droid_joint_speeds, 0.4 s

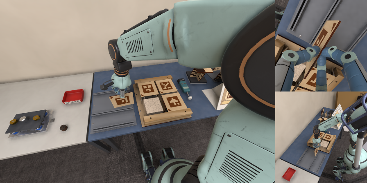R joints -26 6 105 3 56 22, 375 219 192, 0 14 -99, 100 3 1, 0, tips 0 -10 147, 5 4 146, -6 4 146. Torso joints 212. Base. Head -12 53. Camera 48 195 627, 60 -12 -79, -20 -98 0

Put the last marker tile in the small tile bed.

[-0.14, 0.06, -0.23, -0.39, 0.46, -0.17, 1.00, 0.000, 0.000, 0.000, 0.000, 0.000, 0.000, 0.000, 0.000, 0.000, 0.000, 0.000, 0.000, 0.000, 0.00, 0.00]
